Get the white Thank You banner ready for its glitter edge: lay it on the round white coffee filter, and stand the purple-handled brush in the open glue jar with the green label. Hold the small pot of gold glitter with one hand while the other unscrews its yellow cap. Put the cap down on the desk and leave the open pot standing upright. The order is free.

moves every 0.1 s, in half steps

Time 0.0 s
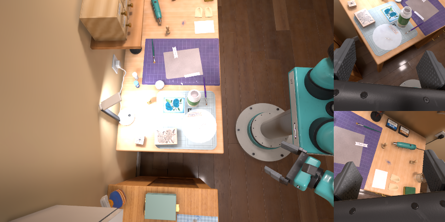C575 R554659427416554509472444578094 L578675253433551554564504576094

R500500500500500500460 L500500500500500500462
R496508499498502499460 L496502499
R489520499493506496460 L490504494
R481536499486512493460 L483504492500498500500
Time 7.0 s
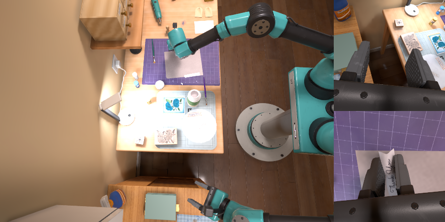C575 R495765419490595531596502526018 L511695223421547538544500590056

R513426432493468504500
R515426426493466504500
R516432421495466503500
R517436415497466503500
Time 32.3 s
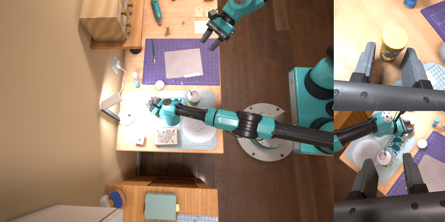C575 R530678363441562448434500575040 L456777336432547556564500577037

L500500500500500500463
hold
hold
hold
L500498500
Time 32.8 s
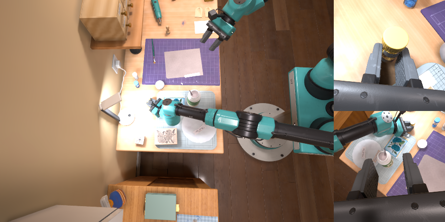C575 R530678363441562448434500575040 L456777336432547556564500577023

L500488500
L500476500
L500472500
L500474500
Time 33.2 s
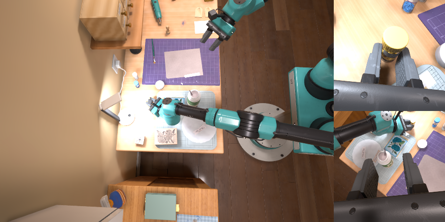C575 R530678363441562448434500575040 L456773336432547556564500577024

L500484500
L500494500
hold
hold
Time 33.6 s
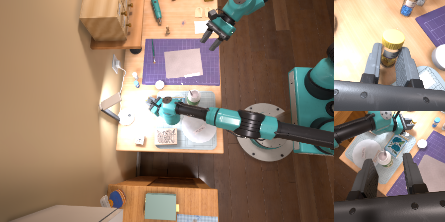C575 R530678363441562448434500575040 L456770336432547556564500577025

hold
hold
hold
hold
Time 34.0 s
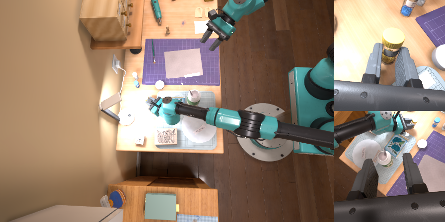C575 R530678363441562448434500575040 L456770336432547556564500577019

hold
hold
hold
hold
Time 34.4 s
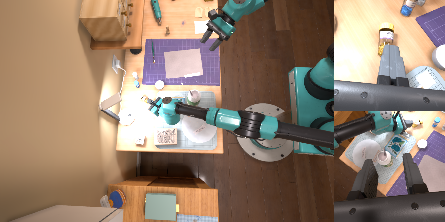C575 R530678363441562448434500575040 L456770336432547556564500577000

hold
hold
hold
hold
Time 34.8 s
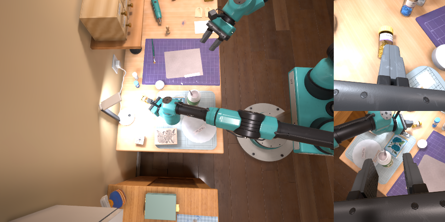C575 R530678363441562448434500575040 L456770336432547556564500577000

hold
hold
L500500500500500500540
L500500500500500500540
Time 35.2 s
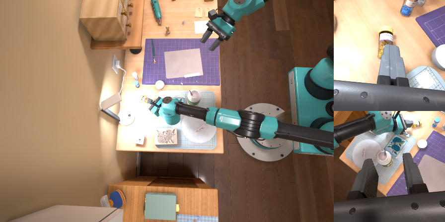C575 R530678363441562448434500575040 L456770336432547556564500577002

L500500500500500500540
L500500500500500500535
hold
hold
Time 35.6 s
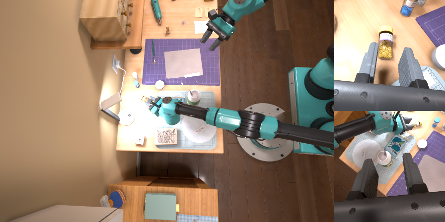C575 R530678363441562448434500575040 L456770336432547556564500577038

hold
hold
L498500501
L490500503502494501500
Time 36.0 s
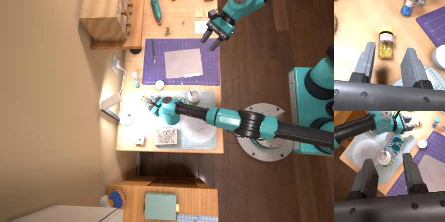C575 R530678363441562448434500575040 L455770336432547556563500577042

L486504508503488503500
L482516511501488504500
L484524508501492502500
L487526507
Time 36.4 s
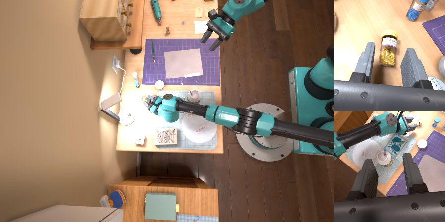C575 R530678363441562448434500575040 L452774338427545552558500582042

L493518504
L499512502
hold
hold
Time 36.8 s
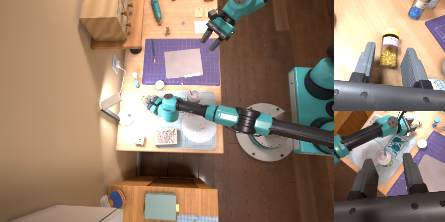C575 R530678363441562448434500575040 L451776338427545551558500582042

L500500500500500500460
L500500500500500500460
L500500500500500500465
hold
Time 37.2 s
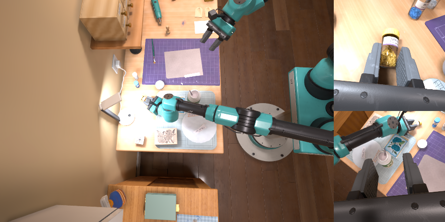C575 R530678363441562448434500575040 L451776338427545551558500582026

hold
hold
L500498500
L502486499
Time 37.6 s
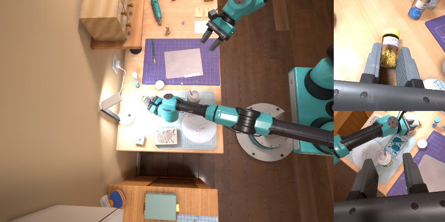C575 R530678363441562448434500575040 L451776338427545551558500582026

L503474497
L503468497
L503476497
L502486499
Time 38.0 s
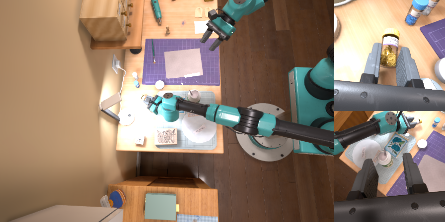C575 R530678363441562448434500575040 L452770337427545551558500582026

hold
hold
hold
R500502500498500499500 L504490499502500501500
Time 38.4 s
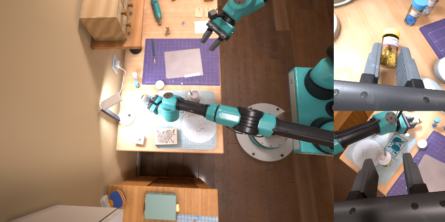C575 R530678363441562448434500575040 L452770338427545551558500582026

R498504499495500497500 L511478501
R494508500490500494500 L517460502503502503500
R492510500488500493500 L524450504505506505500
R489512499483500490500 L528436503507506504500
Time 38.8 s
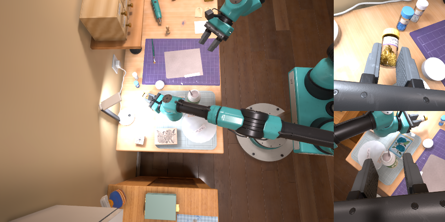C575 R528679363444560443434509575040 L457761338426541554559499581026

R487516499480502489500 L532430504507508504500
R488518501480502489500 L536426505508508506500
R488516501480500487500 L540422504510508508500
R488516501480500487500 L547418504511510510500
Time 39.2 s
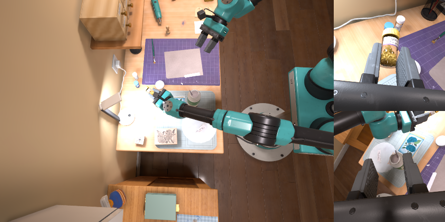C575 R526683363448557436436525573040 L464746340427535559562498578026

R487514499482500488500 L551416505511510511500
R489516499482500486500 L558414507514510513500
R488516501480500487500 L566414507516512514500
R487516499480500487500 L572418508519512516500
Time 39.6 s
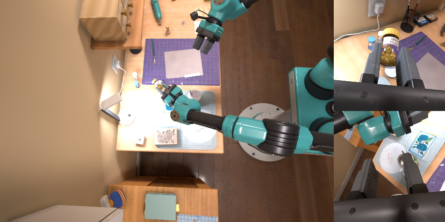C575 R523687363455551427440544567040 L479726341430520568569496572026

R487516499482500486500 L579424508519512518500
R488514501482500486500 L585434508520512520500
R488514501482500486500 L591442509520512522500
R488516501482498486500 L598452509523512523500
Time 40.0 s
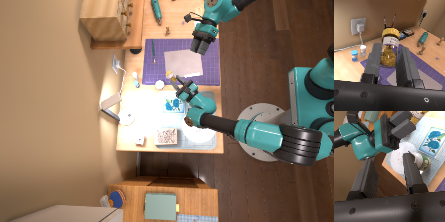C575 R520690363460545420446559560040 L498712344434500575575497566026

R487514499482498486500 L604464510525512524500
R489514499484500488500 L604478510525512524500
R492510500487500491500 L598488509523510525500
R494508502490498492500 L576494507520506520500
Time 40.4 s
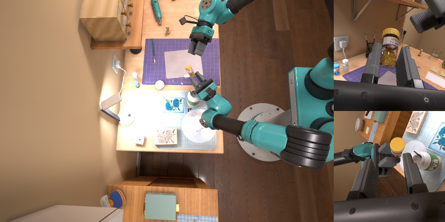C575 R518692363464540416450568553040 L517707345441478577579499561026

R494506502495500495500 L551498505514504513500
R498502501498500499500 L526500503
L509500502503502503500
hold
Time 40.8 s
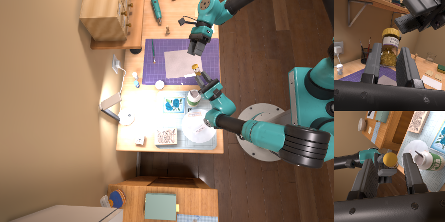C575 R518693363466538414452571551040 L524707346444470577581500559026

hold
hold
hold
R499500498500500500496
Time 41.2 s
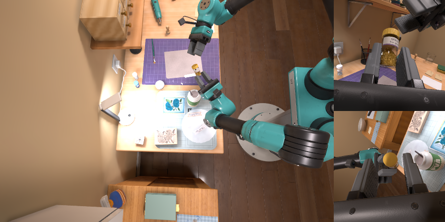C575 R518693363466538414452571551040 L524707346444469577581500559026

R497504488
R494510479
R493514473
R492514471
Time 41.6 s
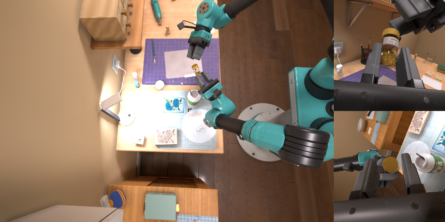C575 R517695358466538414452571551036 L524707346444469577581500559026

R492512471
R493510475
R495510481
R496508485
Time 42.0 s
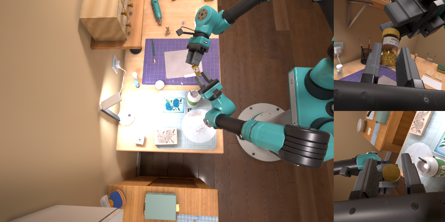C575 R515697353466538414452571551036 L524707346444469577581500559026

R497504490
hold
hold
R501500502500500500464
hold
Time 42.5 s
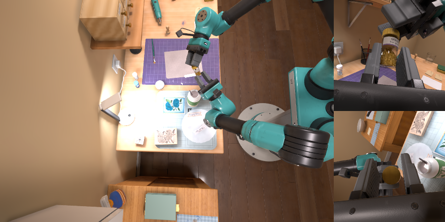C575 R515698352466538414452571551031 L524707346444469577581500559026

R500500500
hold
hold
hold
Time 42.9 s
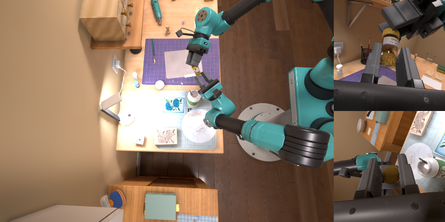C575 R515698352466538414452571551027 L524707346444469577581500559026

hold
L500500500500500500510
L500500500500500500507
hold
hold
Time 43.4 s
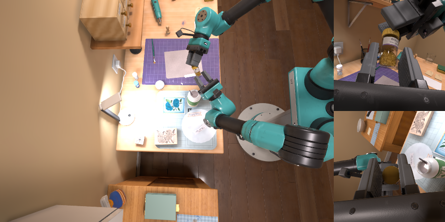C575 R515698352466538414452571551027 L524707346444469577581500559033

L499500502498500499500
R500500500505502503500 L497502503492500494500
R500500500510502508500 L496502507485500490500
R501500498513500511500 L494504510479500485500
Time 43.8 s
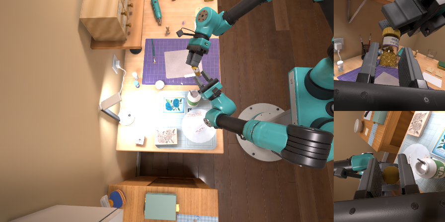C575 R515698352464540415451569553027 L524707347443474578581500559033

R501502498518500514500 L493506512474500480500
R501500498521502517500 L492504510472500481500
R502498499523502517500 L494504510472500481500
R502500499523500517500 L494504510472500479500
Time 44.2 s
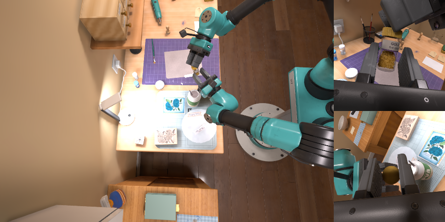C575 R515698352458548423443552563027 L522709349441501581581500559033

R501500498523500517500 L493504512473500478500
R499500498523500517500 L494506510474500480500
R501500498523500517500 L496506509474502480500
R500498500523500517500 L496504509475500482500
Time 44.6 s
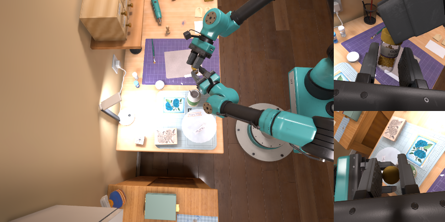C575 R516698352453554430438536570027 L521710351443523579581500559033

R499498498525500516500 L498502509479500485500
R499500498525500516500 L500502506484500488500
R499500498523500515500 L499502504487500491500
R501500498520500513500 L497502505488500493500
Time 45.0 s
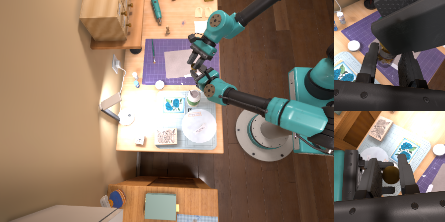C575 R516697351445560442435512575027 L520710352446541574581500559033

R502500499518500512500 L499502502490500494500
R500498500512500507500 L499500502493500496500
R500498500507500504500
R500500500 L501502502498500499500
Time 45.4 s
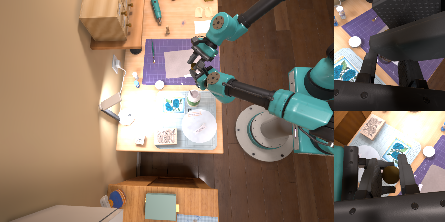C575 R516697351441562448434500575027 L519710353448546572581500559033

hold
L501500502
L500500500500500500468
hold
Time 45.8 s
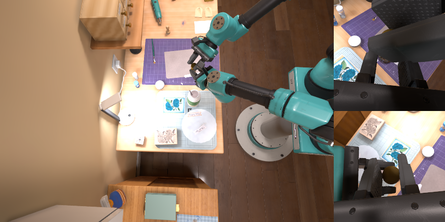C575 R516697351441562448434500575027 L519711353448547571581500559030

hold
hold
hold
hold
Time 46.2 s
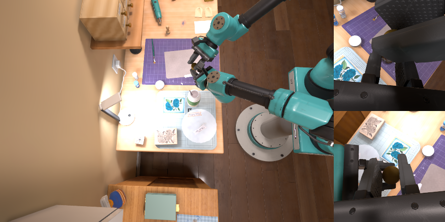C575 R516698351441562448434500575027 L519711353448547571581500559024

hold
hold
hold
hold
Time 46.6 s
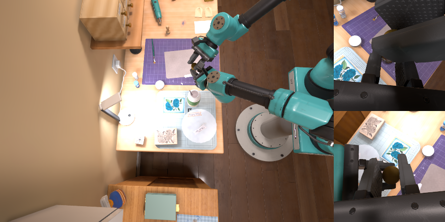C575 R516698351441562448434500575027 L519711353448547571581500559024

R497498497500494500500 L502500501500506500500
R499498496498486501500 L502498501500514500500
R501500496499474502500 L502500501500524500500
R503500495499464502500 L503500503500532500500
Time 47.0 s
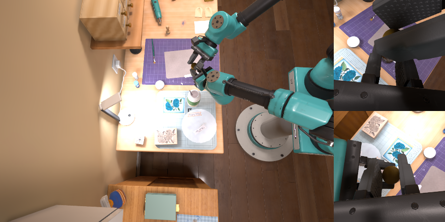C575 R516697351445562444428500570027 L519710353453547575585501553024

R503500495500458500500 L503502503502538499500
R505500495500456500500 L503500503502540499500
R503500495498456499500 L503502503500542500500
R503500495498456499500 L503500503500540500500
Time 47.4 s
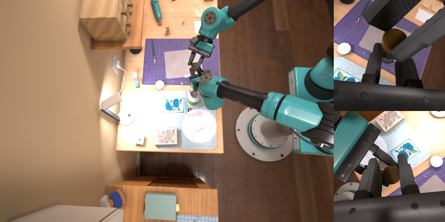C575 R517697351464562431411500546027 L519710353474547584596500529023

R503500495498458501500 L503502503500540500500
R503500495498460501500 L503502503501538502500
R501498496498460501500 L503500503501538502500
R501500496498462501500 L501500504500538500500
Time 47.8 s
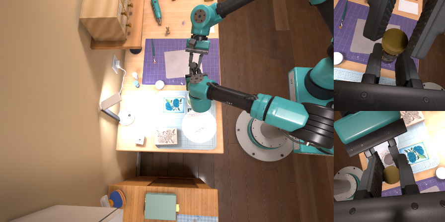C575 R518697350487563423401501517027 L519710352498547588600500502023

R501500498496462501500 L503502503500538500500
R501500498496460501500 L503502503502536499500
R499500498498460501500 L503502503502538499500
R499498498499462502500 L503500503502538501500
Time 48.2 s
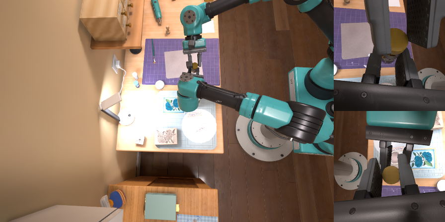C575 R519697350510563423401501488027 L518710353522547585597499475023

R499498498497462503500 L503500503502538501500
R499500498496462501500 L505502503501538502500
R500500500496462501500 L505502503500536500500
R500500500497464503500 L505502505502534499500
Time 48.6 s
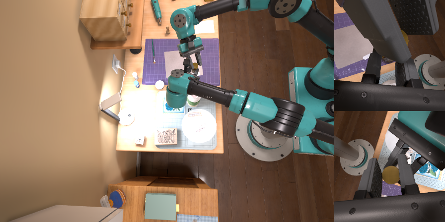C575 R520697350532562429408502460027 L518710352544548576587499451023

R498500501497474503500 L505502505502528501500
R496500501496482501510 L505502505502520501500
R496498501497492503508
R496500499
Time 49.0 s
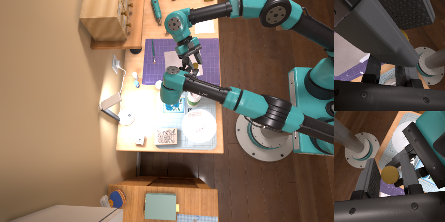C575 R520697351542562434415501447035 L519711353554547570579500439023

hold
hold
R498500499500506500500 L501500502500496500500
R496500499500514500500 L501500502500488500500
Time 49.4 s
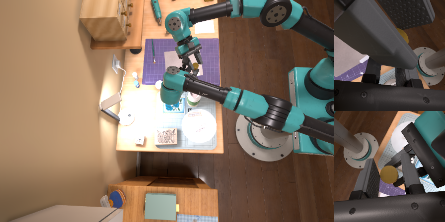C575 R520697351541562433414501448035 L519711353553547571580500440023

R495500497498524501500 L501498502500478500500
R495500497500532500500 L501498502500470500500
R495500497501536502500 L502498501501466502500
R495500497501538502500 L502498501501466502500
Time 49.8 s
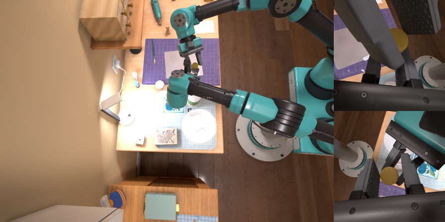C575 R519697350526561425405501468035 L518711353538547580591500458023

R496498499501540502500 L502498501500466500500
R494500500501540502500 L502500501498464501500
R494498500500540500500 L502498499498464501500
R496500501500540500500 L502500499500464500500
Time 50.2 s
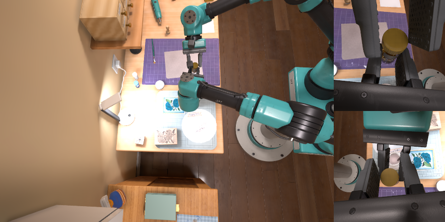C575 R518697350502561421400501497035 L519711353515547587598500483023

R496500501501538502500 L501500502500464500500
R496500501501538502500 L500498500500464500500
R496500501502538499500 L499498498500464500500
R496500501502538499500 L499500498498464501500
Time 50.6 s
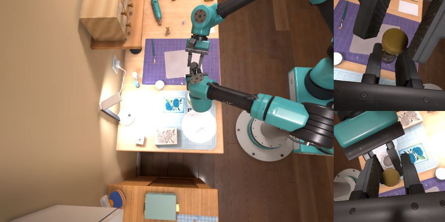C575 R518697350480562424404500526035 L519711353492547588600500510023

R496500501501538502500 L500500500498466501500
R497498503501540502500 L502500499500466500500
R497500503500540500500 L500500500500464500500
R496500501500538500500 L500500500500464500500
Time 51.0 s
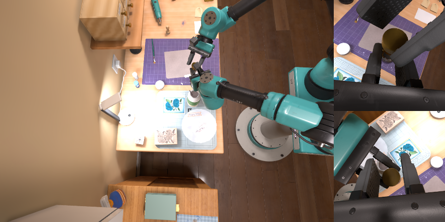C575 R517697351458561433415500553035 L519711353469547583594500535023

R496500501500536500500 L500498500500466500500
R497498503502534499500 L500500500500468500500
R499500502502528499500 L500500500500476500500
R500500500500520500500 L502500499500484500500
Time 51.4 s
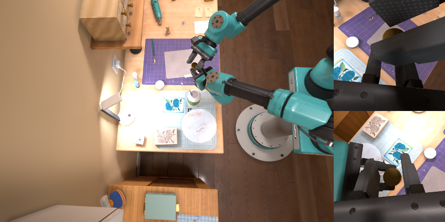C575 R516697351443562446431500572035 L519711353450547573583500556023

L500500500500492500500
hold
hold
R499500498500500500465
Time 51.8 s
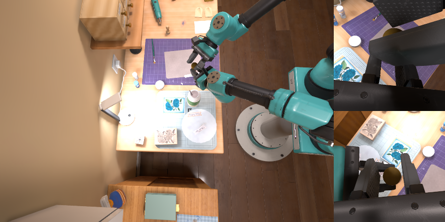C575 R516697351441562448434500575035 L519710353448547571581500559023

hold
hold
hold
hold
